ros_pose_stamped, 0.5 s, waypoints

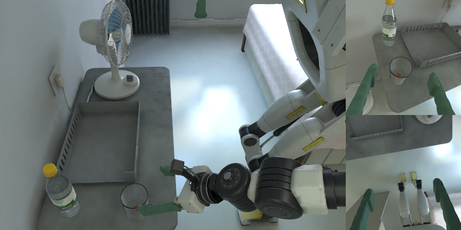R 433 24 470, 0 0 -100, 0 -100 0, 124. L 570 466 173, 69 -38 -62, -45 -89 4, 108. Camera 543 843 801, -3 -72 -69, -100 4 0
right_pose: {position: {x: 0.4330, y: 0.0236, z: 0.4702}, orientation: {x: -1.000, y: 0.000, z: -0.001, w: 0.000}}
right_gripper: {position: 0.1240}
left_pose: {position: {x: 0.5697, y: 0.4663, z: 0.1728}, orientation: {x: 0.877, y: -0.202, z: 0.420, w: 0.119}}
left_gripper: {position: 0.1080}

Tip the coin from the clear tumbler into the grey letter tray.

right_pose: {position: {x: 0.4329, y: 0.0233, z: 0.4702}, orientation: {x: -1.000, y: 0.000, z: -0.001, w: 0.000}}
left_pose: {position: {x: 0.5837, y: 0.4611, z: 0.1494}, orientation: {x: 0.842, y: -0.225, z: 0.475, w: 0.126}}
